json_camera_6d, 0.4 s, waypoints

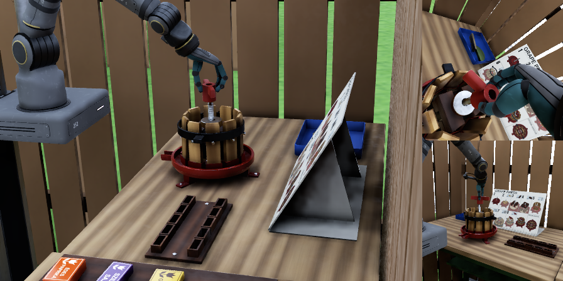R -6 -138 1602, 3 94 35, 98 -10 17, 29, tips 13 19 104, 20 60 105, 5 60 105. Base. Camera 670, -4 -94 -35
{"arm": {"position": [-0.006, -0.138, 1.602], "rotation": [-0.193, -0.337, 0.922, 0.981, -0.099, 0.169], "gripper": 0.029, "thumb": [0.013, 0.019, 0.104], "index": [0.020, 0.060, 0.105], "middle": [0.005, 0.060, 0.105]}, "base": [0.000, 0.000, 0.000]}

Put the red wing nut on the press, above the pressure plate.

{"arm": {"position": [-0.003, -0.138, 1.607], "rotation": [-0.186, -0.334, 0.924, 0.982, -0.100, 0.162], "gripper": 0.014, "thumb": [0.016, 0.035, 0.100], "index": [0.019, 0.052, 0.103], "middle": [0.005, 0.053, 0.103]}, "base": [0.000, 0.000, 0.000]}
